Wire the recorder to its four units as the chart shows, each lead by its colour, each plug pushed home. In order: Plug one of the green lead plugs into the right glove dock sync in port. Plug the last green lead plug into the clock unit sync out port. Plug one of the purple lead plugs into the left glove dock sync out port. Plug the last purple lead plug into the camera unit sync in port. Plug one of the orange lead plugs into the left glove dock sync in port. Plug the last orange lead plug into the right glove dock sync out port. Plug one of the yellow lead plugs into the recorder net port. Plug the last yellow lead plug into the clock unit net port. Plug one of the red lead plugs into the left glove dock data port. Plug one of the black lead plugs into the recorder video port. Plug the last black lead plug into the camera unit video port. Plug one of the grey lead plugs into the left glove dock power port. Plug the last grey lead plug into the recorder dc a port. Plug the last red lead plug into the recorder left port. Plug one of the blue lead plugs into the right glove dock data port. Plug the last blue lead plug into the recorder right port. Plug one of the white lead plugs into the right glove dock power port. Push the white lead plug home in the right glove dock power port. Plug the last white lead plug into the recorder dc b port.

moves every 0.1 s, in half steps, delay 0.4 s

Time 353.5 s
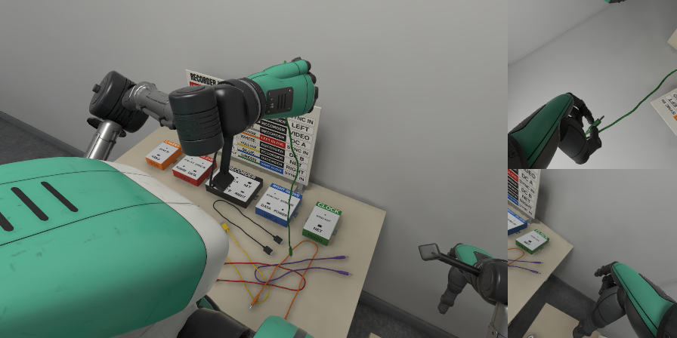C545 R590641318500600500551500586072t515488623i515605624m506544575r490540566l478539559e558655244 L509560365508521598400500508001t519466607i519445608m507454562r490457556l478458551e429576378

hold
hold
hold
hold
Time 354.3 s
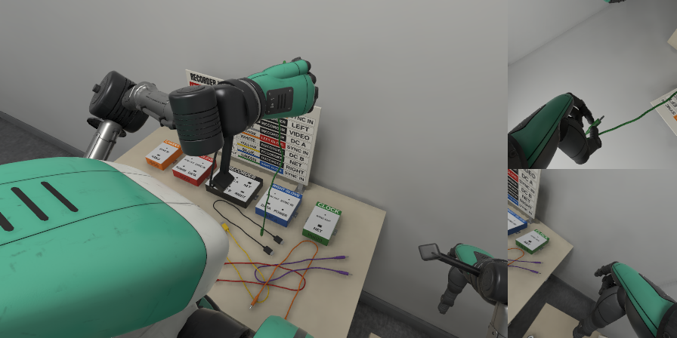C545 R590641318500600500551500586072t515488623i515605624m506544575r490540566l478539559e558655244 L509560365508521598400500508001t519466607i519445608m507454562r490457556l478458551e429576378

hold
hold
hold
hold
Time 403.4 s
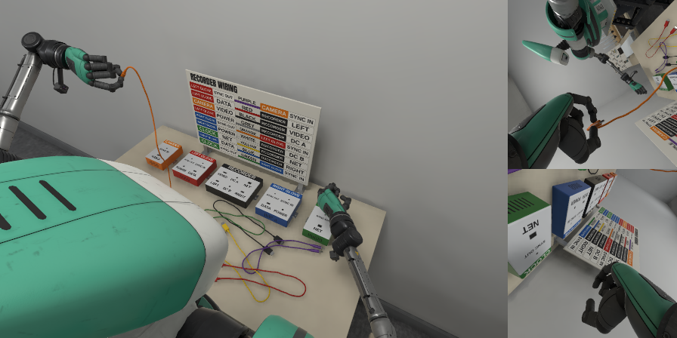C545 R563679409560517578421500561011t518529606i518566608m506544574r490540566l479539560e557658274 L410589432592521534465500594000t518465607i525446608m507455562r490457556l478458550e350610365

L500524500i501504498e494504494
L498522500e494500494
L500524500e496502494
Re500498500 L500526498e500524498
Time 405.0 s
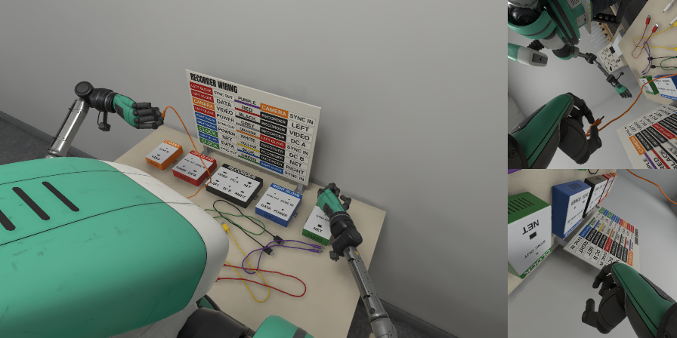C545 R563680409560517578421500561011t518529606i518566608m506544574r490540566l479539560e558657274 L433626434590521538461500592000t519465607i519445609m507455562r490457556l478458550e360643366

L608586509500478502500i502511493e536540496
L604590509500476502500i499512492e540542496
L602592508498476502500e544542494
L602594508498474502500e550540494
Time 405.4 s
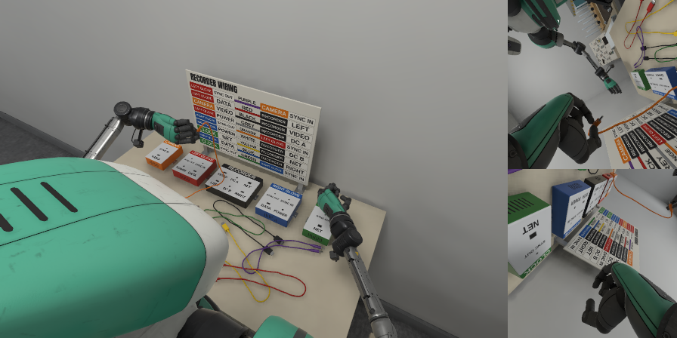C545 R563679409560517578421500561011t518529606i518566608m506544574r490540566l479539560e558657274 L456642435586523546452500588000t519464606i521445609m507455562r490457556l478458550e367652366

L576572505498480502500t501491495i502511492
L536536502500488502500t500492497i502509494
L506508500
hold
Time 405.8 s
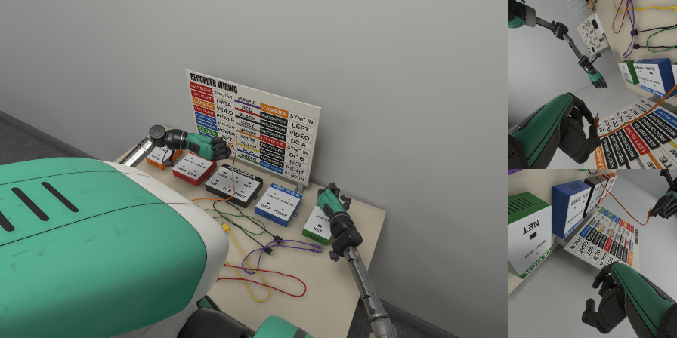C545 R563680409560517578421500561011t518529606i518566608m506544574r490540566l479539560e558658274 L477660437577524559439500579000t519462605i518445609m507455562r490457556l478458550e377660366

Lt500492496i501509495
hold
hold
L500502500t501491496
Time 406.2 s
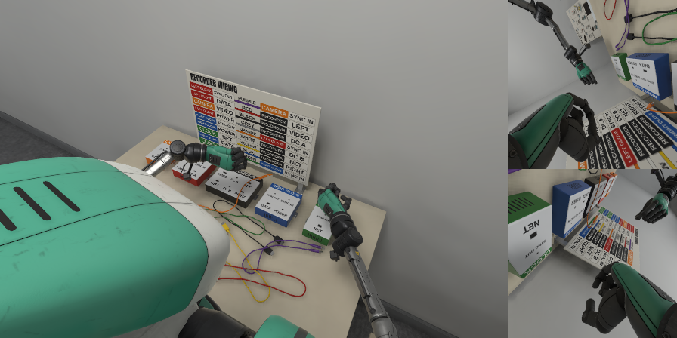C545 R563680409560517578421500561011t518529606i518566608m506544574r490540566l479539560e558658274 L485667438572525565433500574000t519459604i520449606m507455562r490457556l478458550e380662365

hold
Li502509494
Lt501491495i502510494
hold
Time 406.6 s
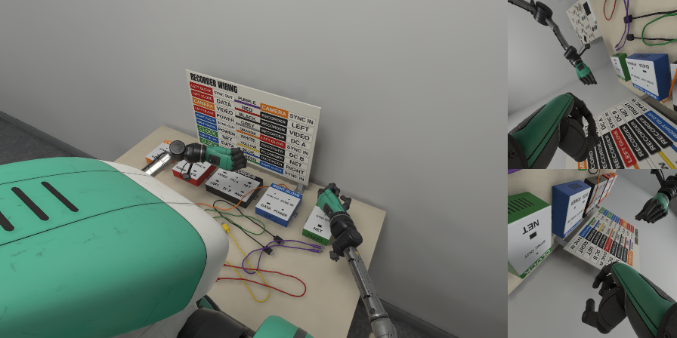C545 R563680409560517578421500561011t518529606i518566608m506544574r490540566l479539560e558658274 L484667438572525565433500574000t518459605i519449607m507455562r490457556l478458550e379662365

R492496504 L510508500500498500500
R461482524504500496500 L546538506498488502500t501490495
R430476545508500492500 L584570510496476502500
R418506552510500490500 L606586511496468502500
R428544545510500492500 L608586511498466502500
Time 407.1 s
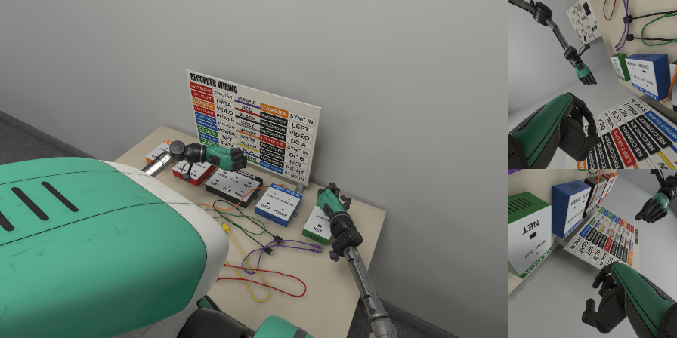C545 R563679409560517578421500561011t518529606i518566608m506544574r490540566l479539560e558658274 L485668438571525565433500574000t518459605i520450608m507455562r490457556l478458550e380662365

R451572528 L602576510498468502500
R475574513504500498500 L586562506498474502500
R492550504 L550536500498484502500
R496520500 L518512499
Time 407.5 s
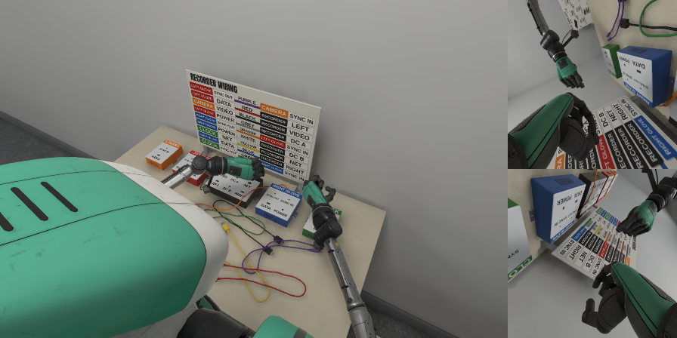C545 R549680419561509579421500561011t518529606i518566608m506544574r490540566l479539560e545667283 L503684441557528577420500560000t518459605i519449608m507455562r490457556l478458550e394668365

hold
hold
hold
hold
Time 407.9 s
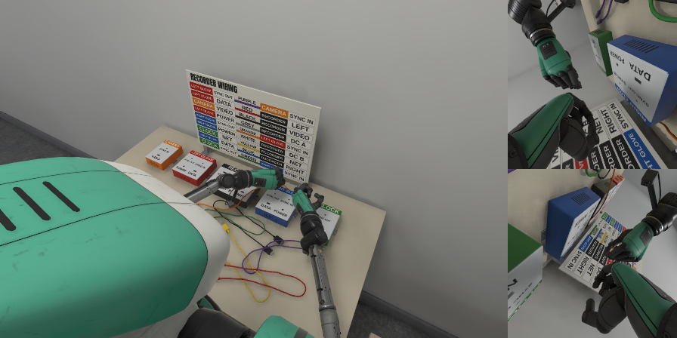C545 R545691421561507579421500561011t518529606i518566608m506544574r490540566l479539560e534674285 L514692441547529583413500550000t518459605i519449608m507455562r490457556l478458550e405669364

hold
L500498500
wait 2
R504494498
R514470493496500504500 Lt501493496i502507495m500500501r500500501l501501501
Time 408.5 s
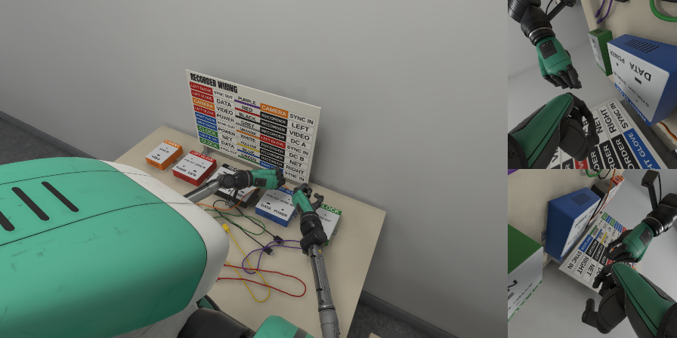C545 R545691421561507579421500561011t518529606i518566608m506544574r490540566l479539560e534674285 L514692441547529583413500550000t518459605i519449608m507455562r490457556l478458550e405669364

R525448487490500508500 Lt500501499i500498498m500501505r500503503l501502503
R527442485488500509500 Lt500509502i499488500m500501506r500504506l501503506
R523454487488500507500e570442495 L498496496t499512501i498486500m500501509r500502509l501502507
R512474493e538466498 L491478482498496502500t499511502l500501506
Re514486499 L481454467496490502500m500500506
